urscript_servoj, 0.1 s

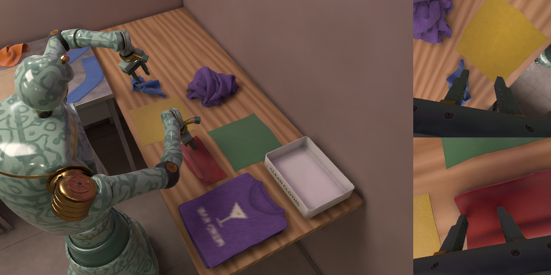R joints 66 -5 -81 65 67 -96 99, 529 72 831, 35 0 -94, 1 -100 1, 50. L joints 90 75 -74 123 116 -108 13, 438 343 1053, 26 1 -97, -90 -35 -25, 44. Torso joints 335. Base. Camera 198 -813 1984, 27 58 -77, 89 -45 -3
servoj([1.1448, -0.0874, -1.4116, 1.1401, 1.1611, -1.6741, 1.7311]) # right
rq_move(139) # right
servoj([1.5698, 1.3051, -1.2919, 2.1544, 2.0305, -1.8856, 0.2311]) # left
rq_move(154) # left
set_torso([0.335])
set_base([0.000, 0.000, 0.0000])

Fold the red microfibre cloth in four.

servoj([1.1326, -0.0912, -1.4192, 1.1225, 1.1409, -1.6462, 1.7184]) # right
